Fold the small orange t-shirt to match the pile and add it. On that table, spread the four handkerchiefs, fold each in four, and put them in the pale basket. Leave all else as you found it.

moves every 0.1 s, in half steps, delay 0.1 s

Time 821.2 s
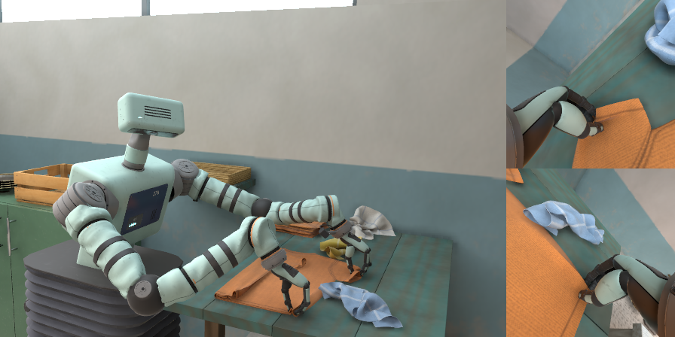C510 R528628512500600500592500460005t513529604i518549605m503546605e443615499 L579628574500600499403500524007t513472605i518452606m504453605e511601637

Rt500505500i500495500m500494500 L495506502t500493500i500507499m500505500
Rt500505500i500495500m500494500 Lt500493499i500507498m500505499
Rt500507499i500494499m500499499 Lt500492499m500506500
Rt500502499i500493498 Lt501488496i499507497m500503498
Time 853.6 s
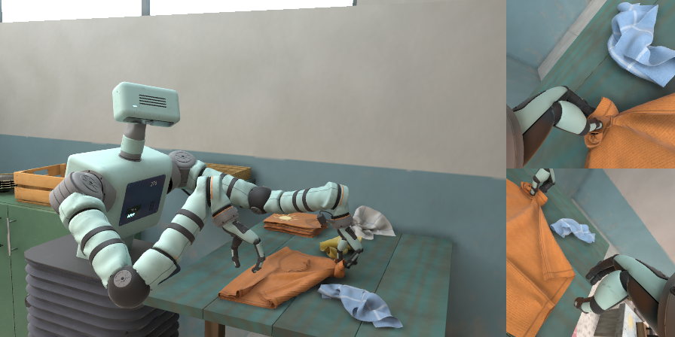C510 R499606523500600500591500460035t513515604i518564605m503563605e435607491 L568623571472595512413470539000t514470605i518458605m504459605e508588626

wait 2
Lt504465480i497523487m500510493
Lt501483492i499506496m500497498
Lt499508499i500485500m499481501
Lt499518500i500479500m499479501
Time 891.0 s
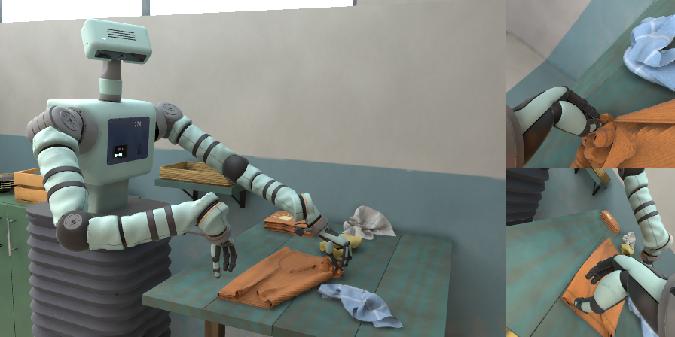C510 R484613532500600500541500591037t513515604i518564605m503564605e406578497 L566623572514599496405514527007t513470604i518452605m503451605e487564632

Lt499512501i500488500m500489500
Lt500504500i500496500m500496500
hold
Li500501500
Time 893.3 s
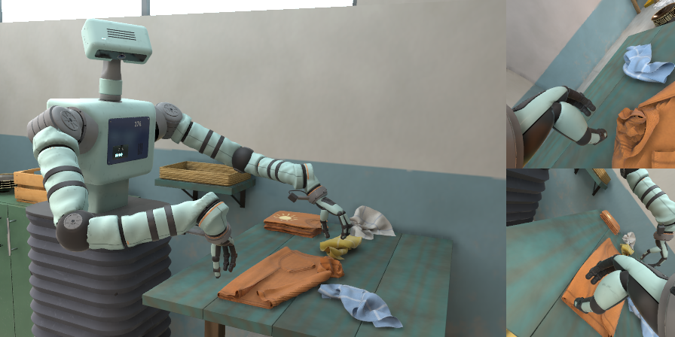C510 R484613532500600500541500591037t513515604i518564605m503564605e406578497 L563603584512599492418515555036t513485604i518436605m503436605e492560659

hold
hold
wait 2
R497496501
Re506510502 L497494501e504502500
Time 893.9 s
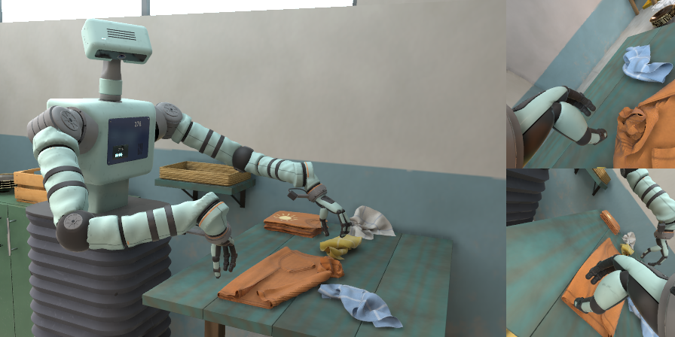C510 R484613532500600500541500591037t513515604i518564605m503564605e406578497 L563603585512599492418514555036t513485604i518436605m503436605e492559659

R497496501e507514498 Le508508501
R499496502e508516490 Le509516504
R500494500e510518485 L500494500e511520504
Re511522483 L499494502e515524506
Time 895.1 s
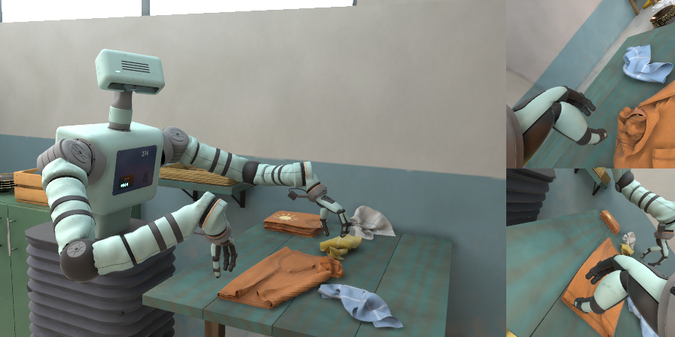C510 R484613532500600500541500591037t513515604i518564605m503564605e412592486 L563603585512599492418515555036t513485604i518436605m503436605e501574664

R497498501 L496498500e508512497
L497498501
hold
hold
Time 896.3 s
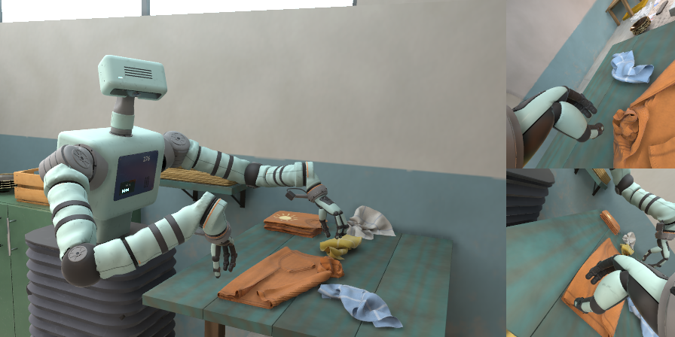C510 R484613532500600500541500591037t513515604i518564605m503564605e413593485 L560603581512599495432512572020t513475603i518444605m503442605e502574663

L487506484506530496500
L486506486508530497500
L487506489507530498500t500503501i500499500
L489508489505530498500
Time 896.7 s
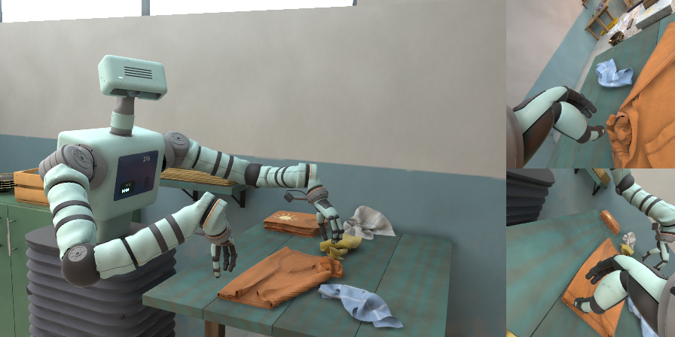C510 R484613532500600500541500591037t513515604i518564605m503564605e413593485 L558605578513599497451509587026t512480604i518441605m503441605e503574661

L489510489506530496500
L489512489508530497500
L491516490507530498500
L491520490507530498500
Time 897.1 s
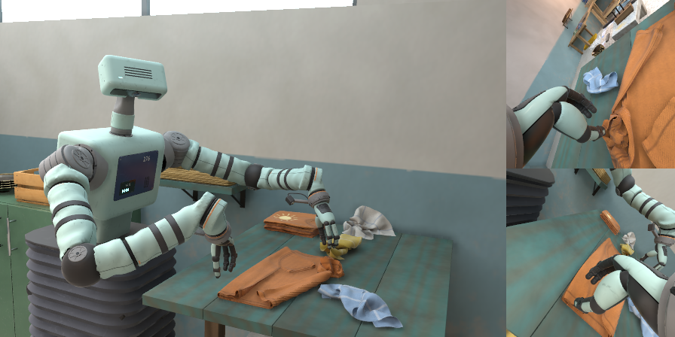C510 R484613532500600500541500591037t513515604i518564605m503564605e413593485 L556609575515599499473505596027t513480605i518441605m503441605e503575657

L490526492508528497500
L491532495508526497500
L494530498505518498500
L496524500503508499500
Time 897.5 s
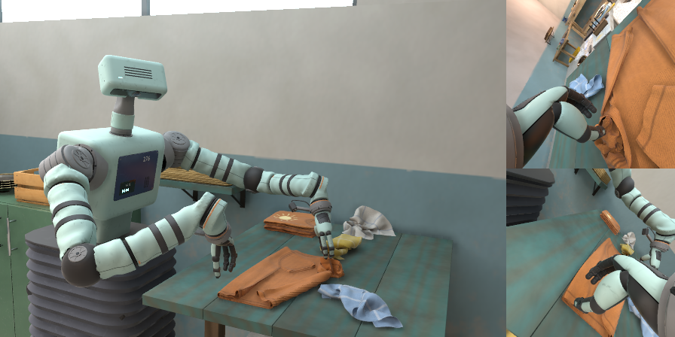C510 R484613532500600500541500591037t513515604i518564605m503564605e413593485 L555616574516599501492500600027t513480605i518441605m503441605e503577653

L497520501
L497518501
L497512501
L497506501
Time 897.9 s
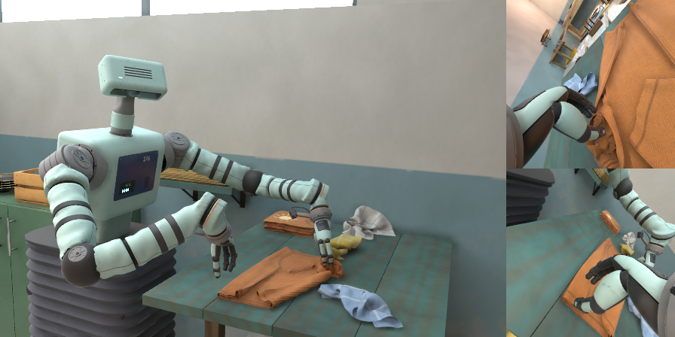C510 R484613532500600500541500591037t513515604i518564605m503564605e413593485 L555621574517599502493500600027t513480605i518441605m503441605e502579652

L497502501
hold
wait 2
Lt500495500i500503500m500504500
Lt500494500i500504500m500505500
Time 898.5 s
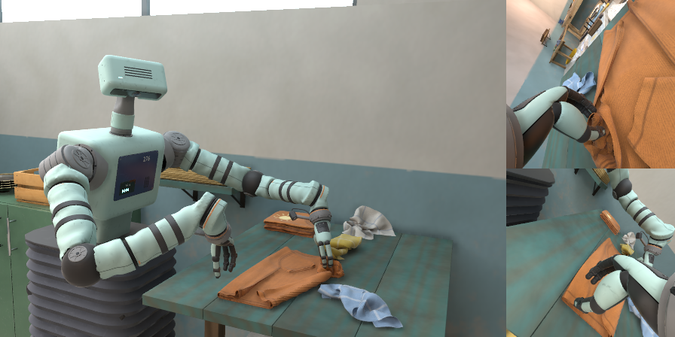C510 R484613532500600500541500591037t513515604i518564605m503564605e413593485 L555621574517599501493500600025t513479605i518442605m503442605e502580652

Lt500494500i500504500m500505500
Lt500495500i500504500m500505500
Lt500495500i500504500m500505500
Lt500495500i500504500m500506500
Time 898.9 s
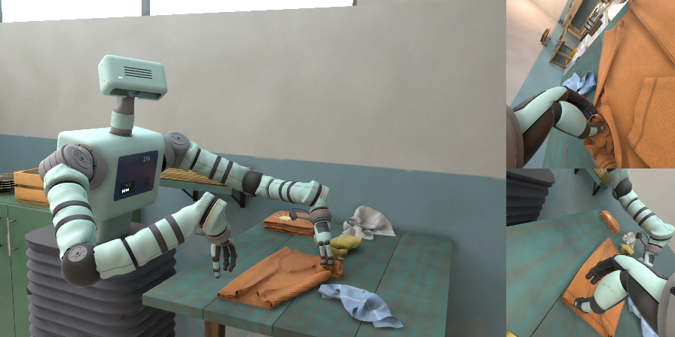C510 R484613532500600500541500591037t513515604i518564605m503564605e413593485 L555621574517599501493500600012t513472605i518447605m503449606e502580652

Lt500495500i500505500m500506500
Lt500495500i500505500m500506500
Lt500494500i500505500m500506500
Lt500494500i500505500m500506500
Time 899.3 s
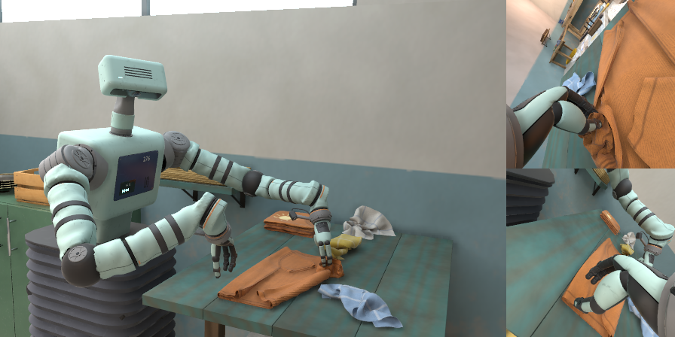C510 R484613532500600500541500591037t513515604i518564605m503564605e413593485 L555621574517599501493500600000t513467605i518453605m503455606e502580652

Lt500494499i500505500m500507499
Lt500492499i500506499
Lt500496499i500507498
Lt500492498i499505499
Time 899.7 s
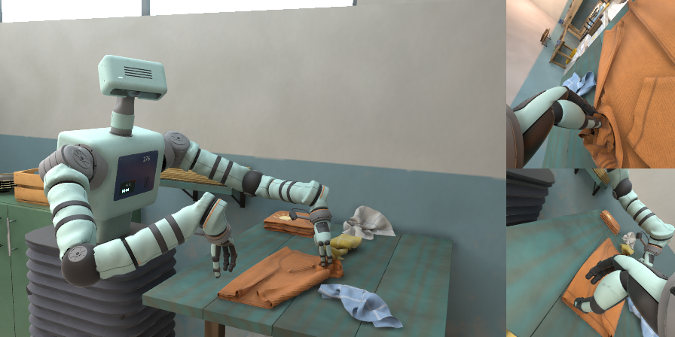C510 R484613532500600500541500591037t513515604i518564605m503564605e413593485 L555621574517599501493500600000t513467606i519455606m503458607e502580652

Lt502475491i498516494m502510495
Lt504461480i496524487m502515491
Lt506454473i498529483m501517489
hold
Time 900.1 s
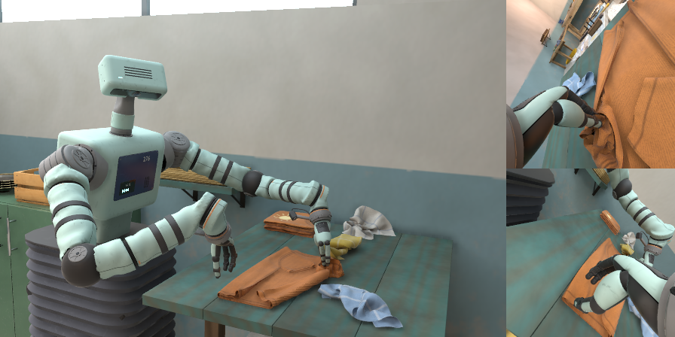C510 R484613532500600500541500591037t513515604i518564605m503564605e413593485 L555621574517599501493500600000t514466606i518456606m504461606e502580652

hold
Lt505456473m502513491
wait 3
L497488501499508497500
L497478501499514497500
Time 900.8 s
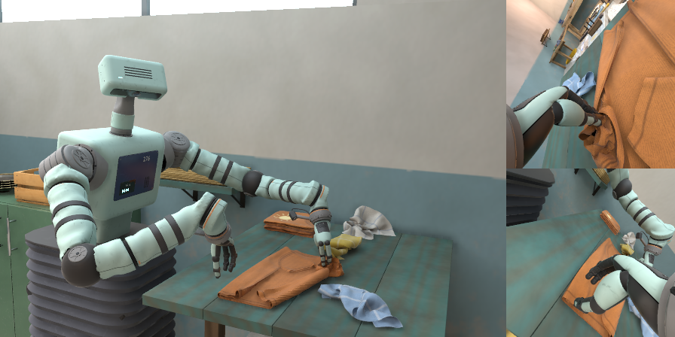C510 R484613532500600500541500591037t513515604i518564605m503564605e413593485 L555621574517599501494500600000t514465606i518455606m503463605e502580652

L499470504499522497500
L499464504501528496500
L499462504501530496500
L499464504499532497500
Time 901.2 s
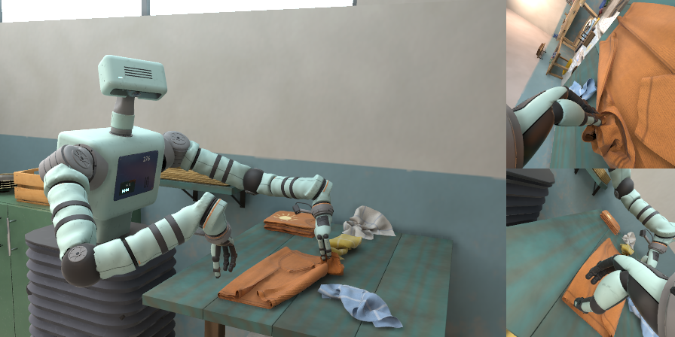C510 R484613532500600500541500591037t513515604i518564605m503564605e413593485 L555614574519598498512500599000t514465606i518455606m503463605e503576651

L499466504500530496500
L497466503503530493500
L495466502505530491500m502512492
L495468502505528491500
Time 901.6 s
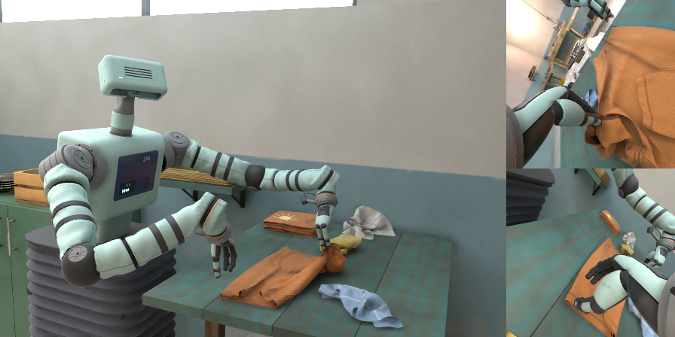C510 R484613532500600500541500591037t513515604i518564605m503564605e413593485 L555608574522597494535498594000t515465606i518455606m503463605e505572648

L495468502505528491500
L494470504505530491500
L494470504504530491500
L494470504504528491500
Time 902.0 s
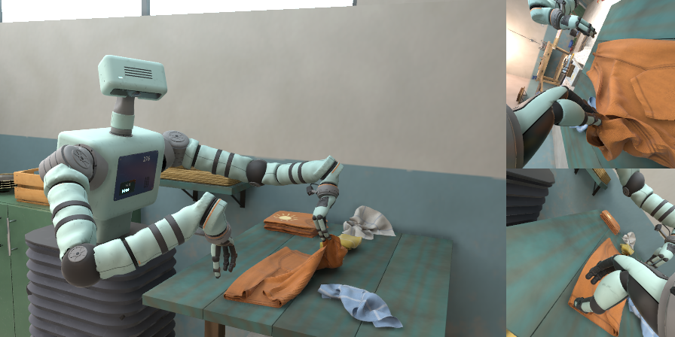C510 R484613532500600500541500591037t513515604i518564605m503564605e413593485 L555601575527596492555491583000t515465606i518455606m503463605e506567645

L492470503505528491500
L492474505505528491500
L492480503505524493500
L495484502502516494500
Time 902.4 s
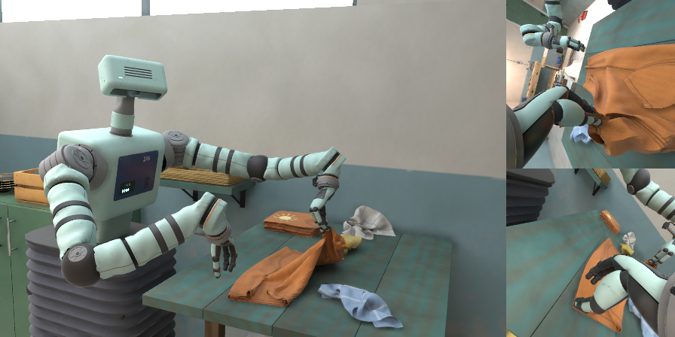C510 R484613532500600500541500591037t513515604i518564605m503564605e413593485 L554596575531594488571485569000t515464606i518455606m503464604e506563642

L497490503501508496500
hold
hold
hold
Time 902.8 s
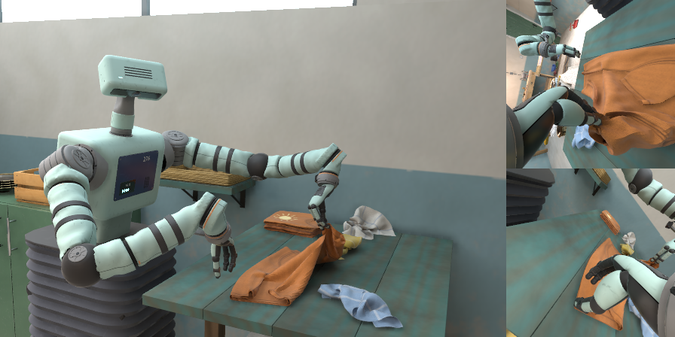C510 R484613532500600500541500591037t513515604i518564605m503564605e413593485 L554595576533594488574483565000t515464606i518455606m503464604e506563642

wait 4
L496498500499494502500
L496500499499486504500
L496500499496478505500
L496502499496472505500
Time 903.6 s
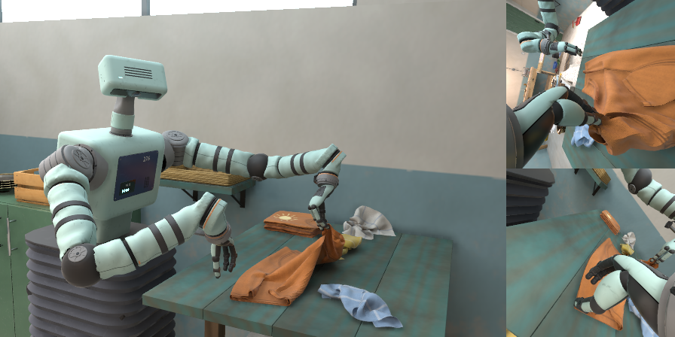C510 R484613532500600500541500591037t513515604i518564605m503564605e413593485 L554595575532594489569485570000t515464606i518455606m503464604e506564643

L496504499496472505500
L496504499495472507500
L497502497495470507500
L497504497497470507500
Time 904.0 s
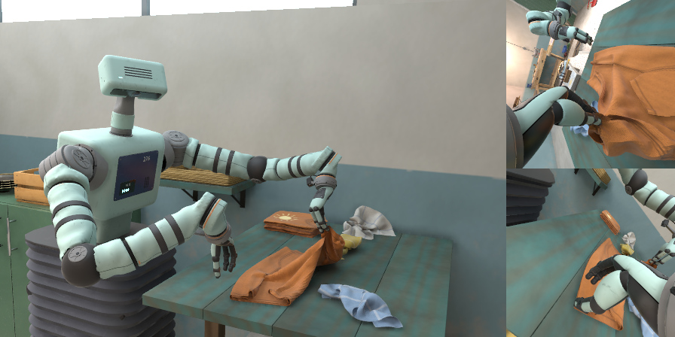C510 R484613532500600500541500591037t513515604i518564605m503564605e413593485 L553597574529595493553490585000t515464606i518454606m503464604e506567647

L497504497498470506500
L497504497496470505500
L495506496495470507500
L495506496495470507500
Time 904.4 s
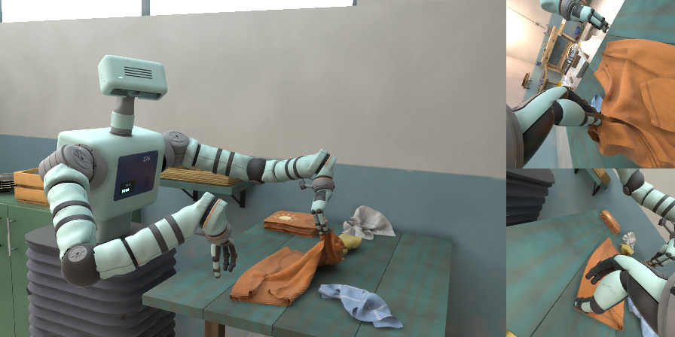C510 R484613532500600500541500591037t513515604i518564605m503564605e413593485 L553598574526597498532494595000t515464606i518455606m503464604e505569650

L495504496496470505500
L495504496496470505500
L497506497495470507500
L497506497495472507500
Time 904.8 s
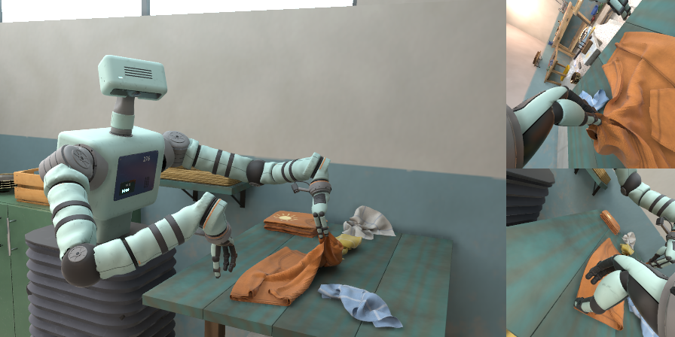C510 R484613532500600500541500591037t513515604i518564605m503564605e413593485 L552600572521598500508498600000t515464606i518455606m503464604e505571653

L495506496498472506500
L496506494498470506500e501496503
L496504494497470503500
L498504495497470503500
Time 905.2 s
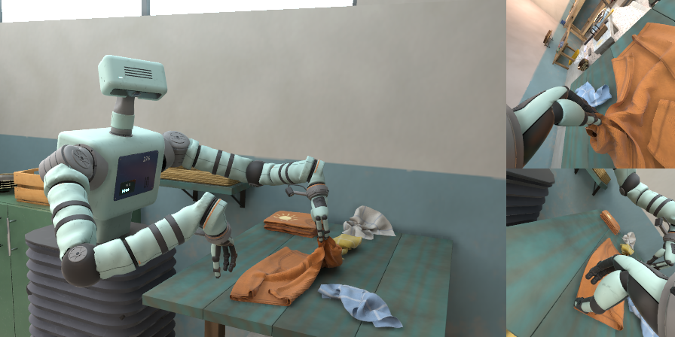C510 R484613532500600500541500591037t513515604i518564605m503564605e413593485 L552603571517599503486500599000t515464605i518455606m503464604e505570654

L498506495499468504500
L498506493499470502500
L501506492499470502500
L499506491499470504500
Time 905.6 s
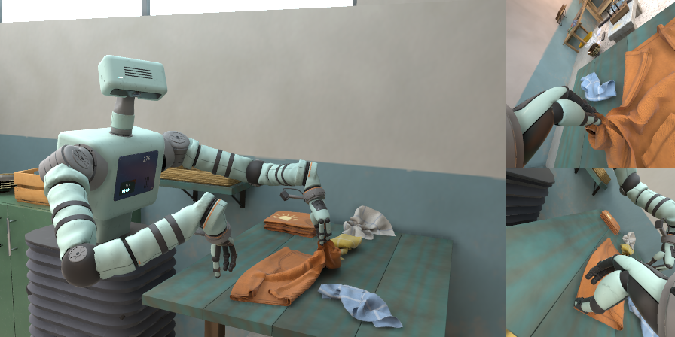C510 R484613532500600500541500591037t513515604i518564605m503564605e413593485 L552605570513599505463500593000t514464605i518454607m503464604e505571653

L499506491497470501500
L501506492497470501500
L501506492499470502500
L502508490499468502500
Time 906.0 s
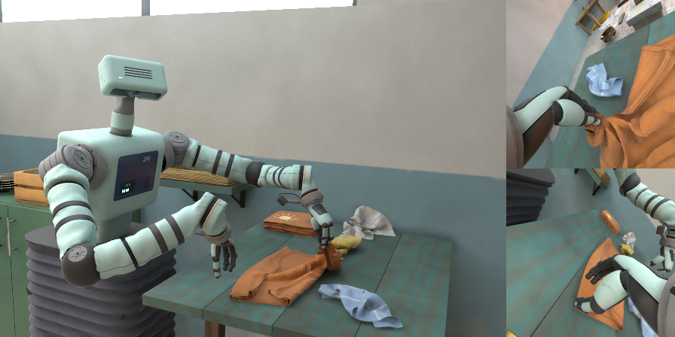C510 R484613532500600500541500591037t513515604i518564605m503564605e413593485 L553607568510599506442501581000t514464605i518455606m503464605e505571650

L502508490499468502500
L504508491499470502500
L504510491497470503500
L502510488497470501500
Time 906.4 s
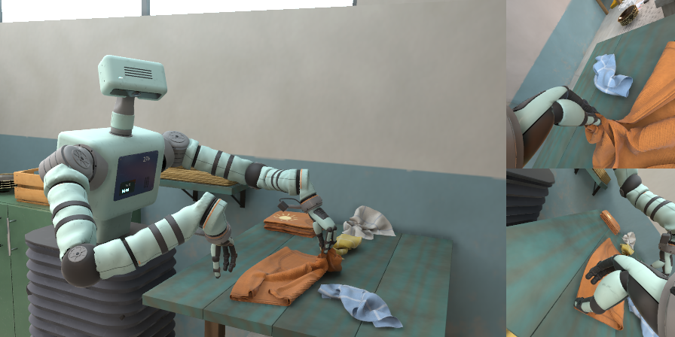C510 R484613532500600500541500591037t513515604i518564605m503564605e413593485 L554609565506600507424500565000t514464605i518455606m503463605e504572645

L504512489498470499500
L507512488494470498500
L510514487493470497500
L510516487493470495500
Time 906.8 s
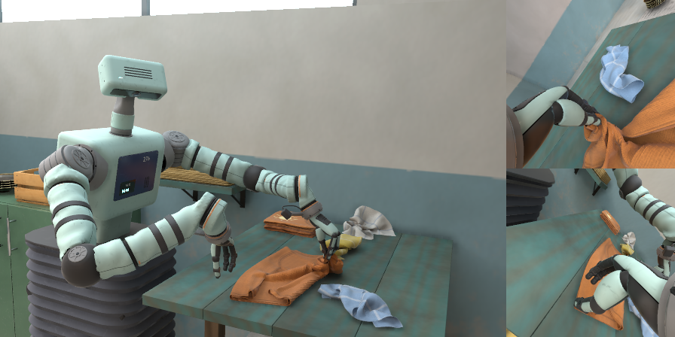C510 R484613532500600500541500591037t513515604i518564605m503564605e413593485 L555613562505600505411502545000t514464605i518455606m503463605e503574639

L512518485495470496500
L515518484495470496500
L515520482493470495500
L518520481493472495500
